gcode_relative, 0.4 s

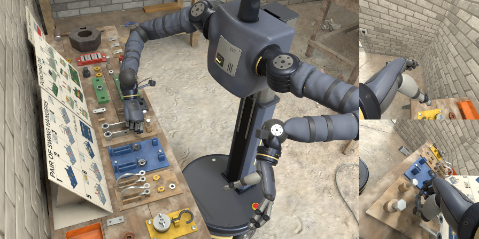R 461 -116 19, 15 -2 -99, 13 99 0, 7, tips 18 31 107, 18 61 108, 6 43 68, -10 40 60, -21 39 55. L 447 482 248, 78 -13 -61, -4 -99 15, 96, tips 15 12 123, 21 -106 124, 4 -106 125, -13 -107 122, -28 -104 102. Base. Camera 864 797 1025, -41 -60 -69, -84 54 3

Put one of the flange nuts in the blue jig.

T1 G91 G1 X27.3 Y48.6 Z20.8 A0.0 B0.1 C-5.2 S0.0
T1 M100 (middle) 0.0 0.0 -1.9
T1 M100 (little) -0.4 1.1 -1.3
